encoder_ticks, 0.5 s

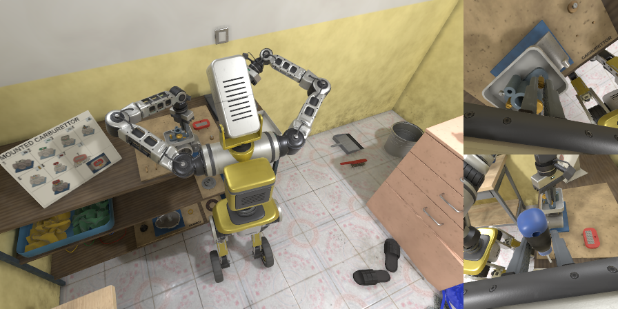R joints 111 48 -92 90 -26 76 -61, 415 -86 353, -23 80 -55, 96 27 -1, 32. L joints 122 48 -113 114 110 -83 14, 390 187 188, 0 0 -100, -74 -67 0, 11. Torso joints 421. Base. Camera -554 189 1057, 63 -16 -76, -27 -96 -1
3316,2597,1006,3075,1755,2914,1351,32,3439,2591,766,3349,3302,1099,2202,11,421,0,0,2048

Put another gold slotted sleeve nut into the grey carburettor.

3316,2597,1006,3074,1755,2914,1351,23,3425,2591,760,3354,3287,1112,2206,0,421,0,0,2048
